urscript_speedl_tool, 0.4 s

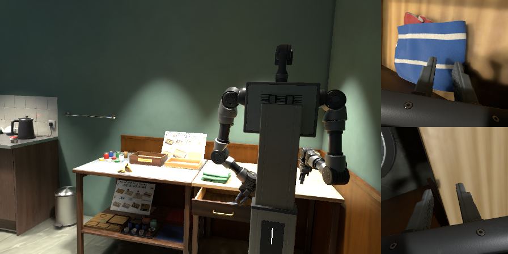R 749 522 1685, 3 95 32, 25 -32 91, 34. L 346 673 1675, -47 83 30, 81 55 -23, 25. Base. Camera 1423, 0 12 99, 100 -3 0

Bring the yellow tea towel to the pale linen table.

speedl(in_tool([0.000, 0.000, 0.000, 0.00, 0.00, 0.00]), a=5) # right
rq_move(176) # right
speedl(in_tool([-0.002, -0.023, -0.019, -0.08, 0.00, -0.03]), a=5) # left
rq_move(177) # left
set_base([0.000, 0.000, 0.000])
